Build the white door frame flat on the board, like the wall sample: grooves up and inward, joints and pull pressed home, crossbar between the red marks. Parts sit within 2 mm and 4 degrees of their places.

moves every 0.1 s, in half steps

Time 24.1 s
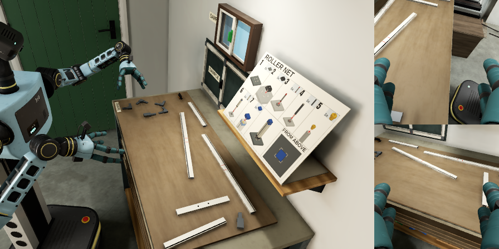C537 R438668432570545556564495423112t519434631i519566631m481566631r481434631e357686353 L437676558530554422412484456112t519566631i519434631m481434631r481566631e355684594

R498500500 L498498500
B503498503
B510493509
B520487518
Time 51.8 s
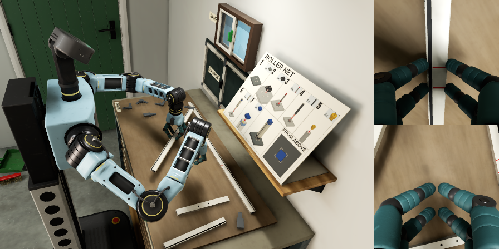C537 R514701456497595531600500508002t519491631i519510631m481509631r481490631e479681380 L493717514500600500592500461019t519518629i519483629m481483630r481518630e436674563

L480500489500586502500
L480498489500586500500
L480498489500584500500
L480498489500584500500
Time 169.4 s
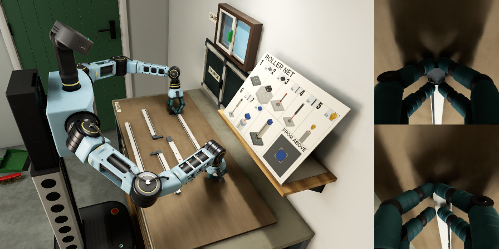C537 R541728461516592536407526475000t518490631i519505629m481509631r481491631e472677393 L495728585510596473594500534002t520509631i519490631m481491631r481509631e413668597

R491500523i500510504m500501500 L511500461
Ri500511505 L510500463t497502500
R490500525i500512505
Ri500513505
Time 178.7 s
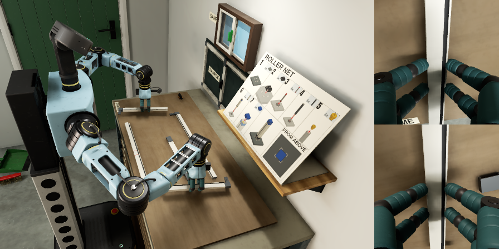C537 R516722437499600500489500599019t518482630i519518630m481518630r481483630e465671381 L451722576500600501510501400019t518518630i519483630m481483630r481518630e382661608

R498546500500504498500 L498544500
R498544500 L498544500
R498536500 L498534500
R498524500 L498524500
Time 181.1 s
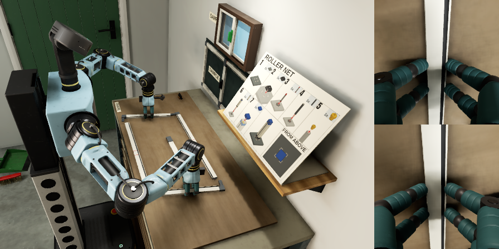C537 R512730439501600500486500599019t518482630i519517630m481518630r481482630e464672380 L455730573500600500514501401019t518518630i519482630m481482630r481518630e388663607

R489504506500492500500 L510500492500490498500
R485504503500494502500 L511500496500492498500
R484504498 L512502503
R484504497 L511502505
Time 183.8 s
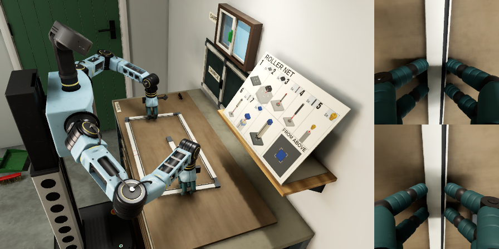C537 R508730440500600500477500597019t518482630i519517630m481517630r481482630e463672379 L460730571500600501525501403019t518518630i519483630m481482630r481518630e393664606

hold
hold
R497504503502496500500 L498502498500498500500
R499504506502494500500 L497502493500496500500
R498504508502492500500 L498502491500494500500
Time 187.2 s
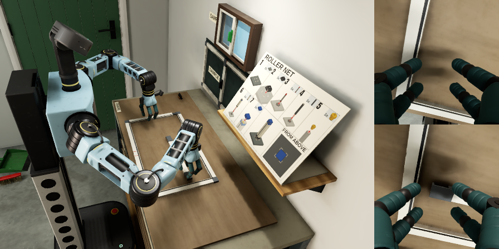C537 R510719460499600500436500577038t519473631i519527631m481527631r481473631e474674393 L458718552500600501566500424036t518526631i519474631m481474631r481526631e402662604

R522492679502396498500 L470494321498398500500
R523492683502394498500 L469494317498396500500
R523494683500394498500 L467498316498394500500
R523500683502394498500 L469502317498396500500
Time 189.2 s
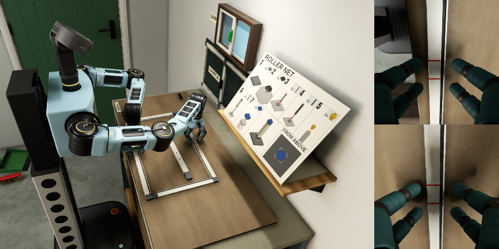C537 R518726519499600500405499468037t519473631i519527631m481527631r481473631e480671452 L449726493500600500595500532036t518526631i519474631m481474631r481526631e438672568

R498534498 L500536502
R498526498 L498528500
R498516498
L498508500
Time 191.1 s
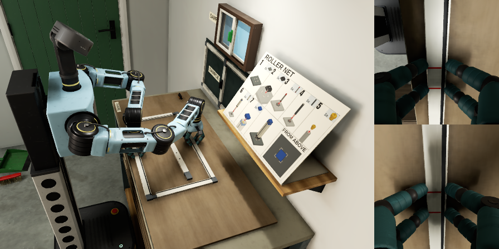C537 R517730518500600500405500468019t519482630i519518630m481518630r481482630e480674451 L449730493500600500595500532019t518518629i519482629m481482629r481518629e438675568

R478502489 L500502502
R484502488 L497502505
R492502488 L496502507
R494502489 L496502509
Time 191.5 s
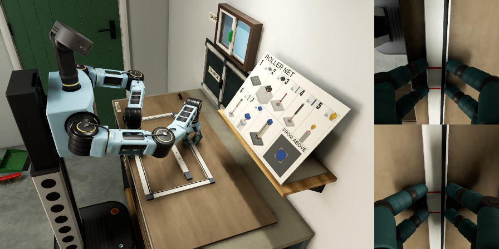C537 R514730517500600501405500468019t519482630i519517630m481518630r481482630e481674448 L449730493500600500595500532019t518518629i519482629m481482629r481518629e438675568

R494500490 L496500507
R490500492 L497500505
hold
L500500502500500500500
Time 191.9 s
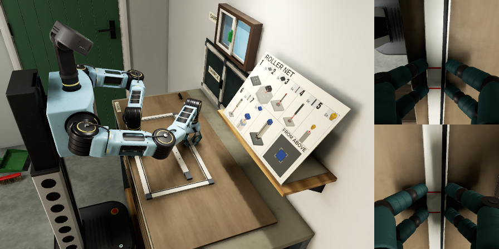C537 R513730516500600501405500468019t519482630i519517630m481517630r481482630e481675446 L449730494500600500595500532019t518518629i519482629m481482629r481518629e437675569

R495500497
R498500500
hold
hold
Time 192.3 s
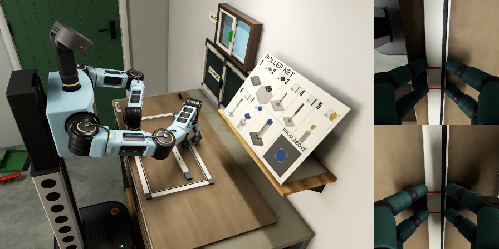C537 R513730516500600501405500468019t519482630i519517630m481517630r481482630e481675446 L449730494500600500595500532019t518518629i519482629m481482629r481518629e437675569

hold
hold
R497500497
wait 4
Lt500490497i500520492
R498500500
hold
hold
hold
R498498498t500510497i500484494m500484494r500517494 L500498500t500492497i500515494m500515494r500485494
Rt500503499i500494498m500495498r500506498 Lt500497499i500505498m500505498r500495498
Rt500499500i500501500m500501500r500499500 Lt500501500i500499500m500499500r500501500
R498498500t500497500i500503500m500503500r500497500 Lt500503500i500497500m500497500r500503500
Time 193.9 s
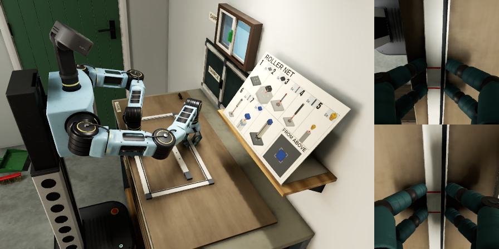C537 R514730516500600500405500468022t519481630i519519630m481519630r481481631e481675446 L449730494500600500595500532022t518518629i519481630m481481630r481518629e437675569

Rt500495500i500505500m500505500r500495500 L498498500t500505500i500496500m500496500r500505500
R498496500t500494500i500507500m500507500r500493500 L498496500t500516501i500485501m500485501r500516501
R498490500 L498490500i500485501m500485501
R498480500i500504501m500504501 L498480500t500511501i500489501m500489501
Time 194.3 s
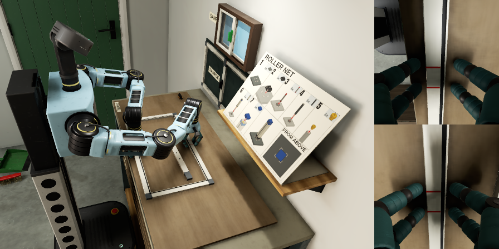C537 R514730516499600500405500468034t519475630i519525630m481525630r481475631e481675446 L449730494500600500595500532046t518532630i519469631m481469631r481530630e437674569

R497460497t500499501 L498460500
R497444493498498500500 L499444504i500498500m500498500
R499440477497492497500 L504440519502506500500r500502500
R500444455493482496500 L516448540506514501500
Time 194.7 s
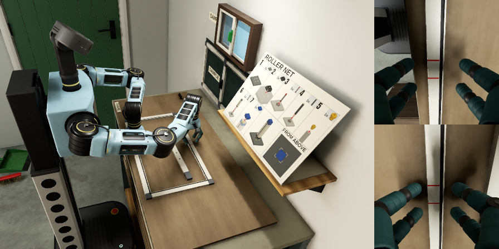C537 R514723515500600500406500467037t519474631i519527631m481527631r481473631e482672445 L449723495500600500595500532055t518536631i519465631m481465631r481535631e438671570

R502460418487468495500 L530464576510526502500
R505472384481456492500 L544480608514536503500
R507480356478446489500 L556490637516546503500
R507484338476438487500 L560494653518552502500
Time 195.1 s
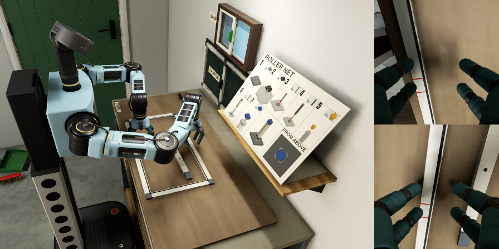C537 R515717500505600493414501449037t519474631i519527631m481527631r481473631e485669433 L455718509499600505599500515055t518536631i519464631m481464631r481536630e433667579

R505484329477434485500 L564496662518554500500
R505484323477434483500 L566496666521556498500
R505484323478434479500 L565496668521556497500
R505486321480434477500 L565496668521556497500e434472559
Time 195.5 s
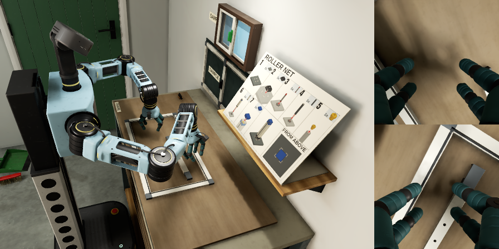C537 R517715473519597486437501422037t519474631i519527631m481527631r481473631e482667408 L465718534502599514599500486055t518536631i519464631m481464631r481536630e423663591

R505486323483432476500 L565496670520556494500e433470553
R505486323485434476500 L565496670520556492500e429478550
R502486333487438477500 L565496670521556490500
R503486349491444477500 L565496670519556490500
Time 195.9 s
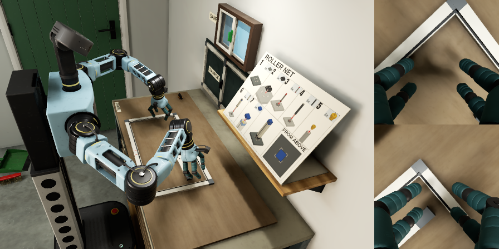C537 R519713446537592489468501405037t519474631i519527631m481527631r481473631e468663382 L475717560511597522590500457055t518536631i519464631m481464631r481536630e412659599

R501488384492456482500 L564496672519556488500
R500492418495468487500 L564498672517556487500
R498494452 L564498674518556485500
L564498674516556485500
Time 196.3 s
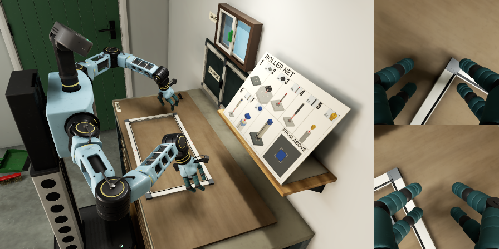C537 R519711431546589495489500401037t519474631i519527631m481527631r481473631e453659369 L486717586523594524574500433055t518536631i519464631m481464631r481536630e403659603

L566498674514556483500e469500511
L564498672514556483500
L560496663513554480500
R498500500 L553496649510548482500
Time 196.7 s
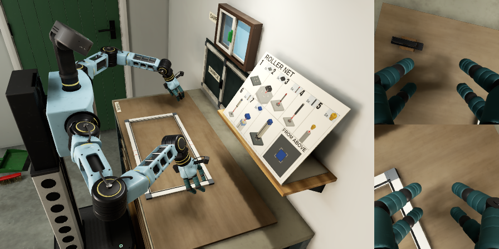C537 R519711430547588495490500401037t519474631i519527631m481527631r481473631e451658369 L496717612537591521551499414055t518536631i519464631m481464631r481536630e399659605

L541496618508538483500
L530498585507526487500
L516498549506516491500
L507498524
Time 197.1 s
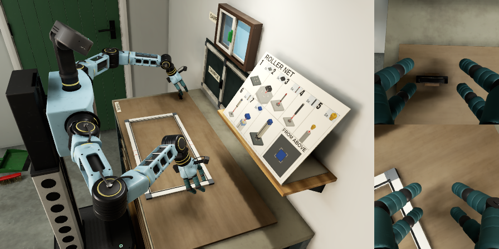C537 R519711430546588495489500401037t519474631i519527631m481527631r481473631e451658369 L502716628546587516535499406055t518536631i519464631m481464631r481536630e401660604

hold
hold
L500500500500500500500
hold
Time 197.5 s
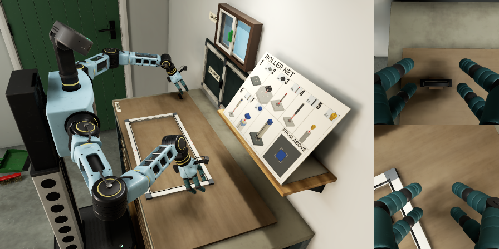C537 R519711430546588495489500401037t519474631i519527631m481527631r481473631e451658369 L502716629547587517533500406055t518536631i519464631m481464631r481536630e401661604

hold
hold
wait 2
L498512500
L500526500
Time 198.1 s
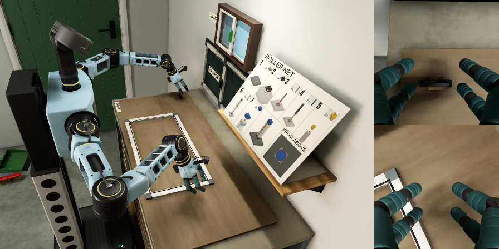C537 R519711430546588495489500401037t519474631i519527631m481527631r481473631e451658369 L502717629547587517533500406055t518536631i519464631m481464631r481536630e402661604

L500540502
L500542502
L498536502
L498526500
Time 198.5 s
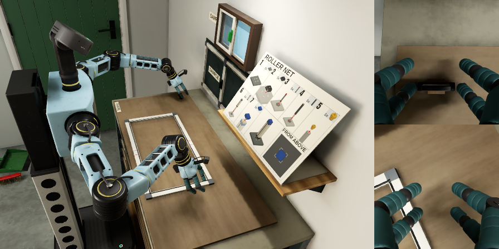C537 R519711430546588495489500401037t519474631i519527631m481527631r481473631e451658369 L503723630547587516533500406055t518536631i519464631m481464631r481536630e403663603

L498516500
hold
hold
hold
hold
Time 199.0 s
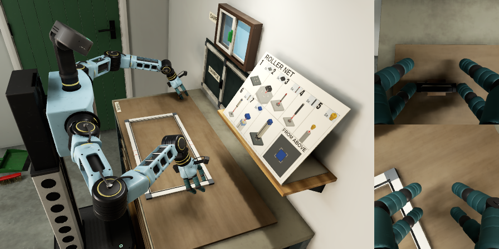C537 R519711430546588495489500401037t519474631i519527631m481527631r481473631e451658369 L503725630547587517533500406055t518536631i519464631m481464631r481536630e403664603

hold
hold
L498496498
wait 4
Lt500488500i500512500m500512500r500488500
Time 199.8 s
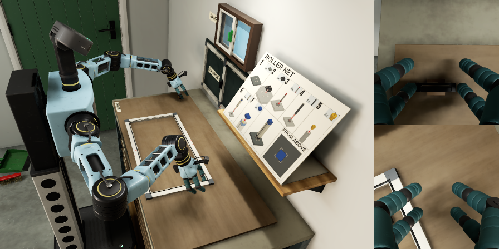C537 R519711430546588495489500401037t519474631i519527631m481527631r481473631e451658369 L503725630547587517533500406055t518535631i519464631m481465631r481536631e403664603

L496498499
Lt500488500i500512500m500512500r500488500
Lt501500500i500501500m500501500r500498500
Lt500497499i500507498m500510498r500491498
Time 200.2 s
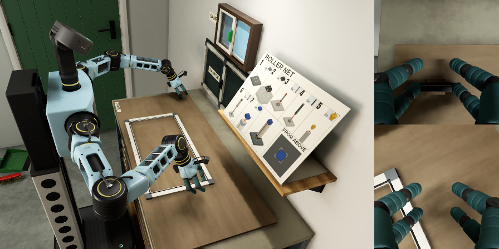C537 R519711430546588495489500401037t519474631i519527631m481527631r481473631e451658369 L503725629547587517533500406033t519524631i519475631m481471632r481529631e403664603

Lt500490496i500518494m500522493r500478493
Lt500480492i500530487m500534486r500467486
Lt500483493i500525488m500535485r500465486
Lt500491497i500514493r500466486
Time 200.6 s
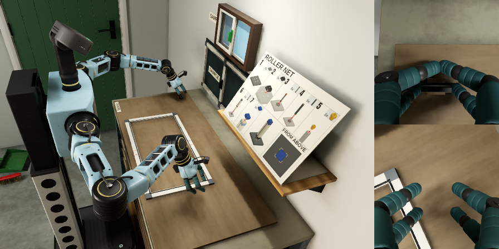C537 R519711430546588495489500401037t519474631i519527631m481527631r481473631e451658369 L503725630547587517533500406000t519509625i519497623m481473631r481527631e403664603

Lt500499500i500501500m500530488r500471489
L498496498t500506503i500492504m500521494r500480494
L497482495t500512504i500484506m500510497r500490498
L499466487t500515504i500480506m500503499r500498499
L498460463t500503501i500496502m500516496r500484496
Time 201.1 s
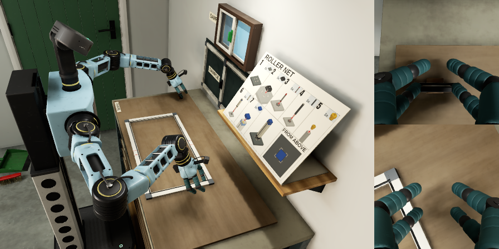C537 R519711430546588495489500401037t519474631i519527631m481527631r481473631e451658369 L503722629547587517533500406024t519522630i519482629m481472631r481528631e402663603

L497464430t500488495i500515493m500530489r500471489
L496474388t500482493i500525488m500535485r500465486
L496484354t500487495i500519490
L497490331t500496498i500508496e513486497
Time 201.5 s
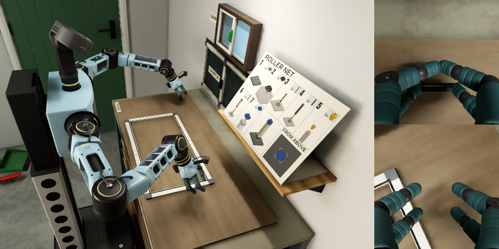C537 R519711430546588495489500401037t519474631i519527631m481527631r481473631e451658369 L503718612547587517534500406000t519509625i519498623m481473631r481527631e400661604

L495492319t500502501i500498501m500526490r500474491
L495494312t500509503i500489505m500517495r500484496
L495494310t500514505i500480507m500506499r500495499
L495496310500498500500t500510503i500486505m500509498r500492498
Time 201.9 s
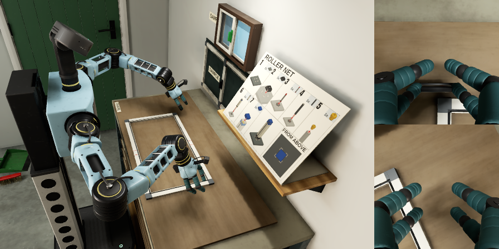C537 R519711430546588495489500401037t519474631i519527631m481527631r481473631e452659369 L503717583547586517534500406018t519520629i519485628m481472631r481528631e405660603

L495494312t500496499i500505498m500523493r500477493
L495494312t500483493i500523489m500535485r500465485
L495494312
L494494314t500492496i500513493e597498423
